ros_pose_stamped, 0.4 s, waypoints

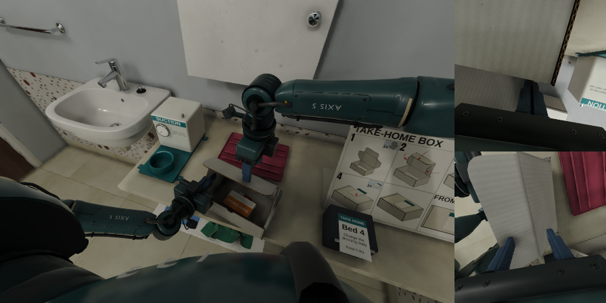R 431 70 240, 1 0 -100, 98 -19 1, 59. L 455 202 114, 97 -19 -16, 19 98 1, 2. Base. Head 19 46. Camera 105 26 633, 66 23 -72, 33 -94 0
right_pose: {position: {x: 0.4311, y: 0.0697, z: 0.2404}, orientation: {x: 0.772, y: 0.636, z: 0.001, w: 0.004}}
right_gripper: {position: 0.0589}
left_pose: {position: {x: 0.4553, y: 0.2022, z: 0.1139}, orientation: {x: 0.075, y: 0.758, z: -0.059, w: 0.645}}
left_gripper: {position: 0.0023}
base: {forward: 0.0000, left: 0.0000, turn_left: 0.000}
head: {pan: 0.334, tilt: 0.800}

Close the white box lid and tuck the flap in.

right_pose: {position: {x: 0.4210, y: 0.0716, z: 0.1969}, orientation: {x: 0.769, y: 0.639, z: -0.001, w: 0.003}}
right_gripper: {position: 0.0596}
left_pose: {position: {x: 0.4573, y: 0.2035, z: 0.1139}, orientation: {x: 0.071, y: 0.764, z: -0.056, w: 0.639}}
left_gripper: {position: 0.0000}
base: {forward: -0.0001, left: 0.0000, turn_left: 0.000}
